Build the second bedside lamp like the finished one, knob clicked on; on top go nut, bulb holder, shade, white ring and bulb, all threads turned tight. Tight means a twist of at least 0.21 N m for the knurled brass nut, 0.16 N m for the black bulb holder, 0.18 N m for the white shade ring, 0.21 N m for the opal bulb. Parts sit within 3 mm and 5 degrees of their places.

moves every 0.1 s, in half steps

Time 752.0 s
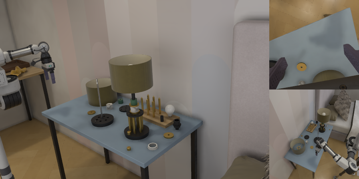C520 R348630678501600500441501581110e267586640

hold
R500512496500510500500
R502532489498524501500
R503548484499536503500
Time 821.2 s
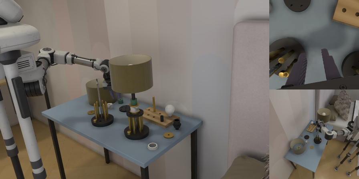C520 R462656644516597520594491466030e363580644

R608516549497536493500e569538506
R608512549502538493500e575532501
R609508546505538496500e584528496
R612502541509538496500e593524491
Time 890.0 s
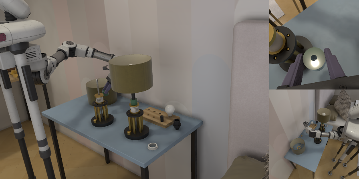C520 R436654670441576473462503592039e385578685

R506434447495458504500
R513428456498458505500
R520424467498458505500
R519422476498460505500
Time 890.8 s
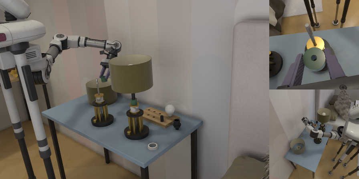C520 R440624657461572442418502557039e373566685

R487436477500466504500e442512511
R486450480499474503500e452510508
R489472487499484503500e472508504
R496488495
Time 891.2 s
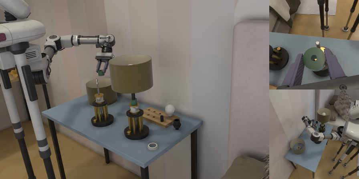C520 R437613653472571435408500540039e364568687

R500498500
hold
hold
hold
R486504480
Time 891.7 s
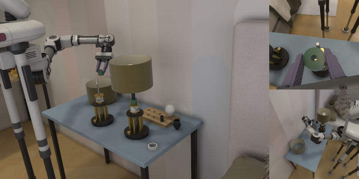C520 R437613653472571435408500540039e364568687

R472506459
R465508453e465514505
R470510460e471530509
R483518477e484532508
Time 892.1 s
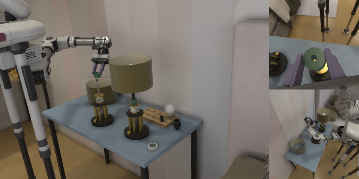C520 R431615645472571435408500540039e358571687

R494522489e493518505
R500516500e499510503
R500506500
hold
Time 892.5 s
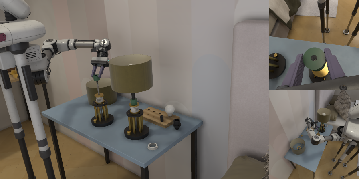C520 R431618644472571435408500540039e357574688

hold
hold
R500528500
R500558500
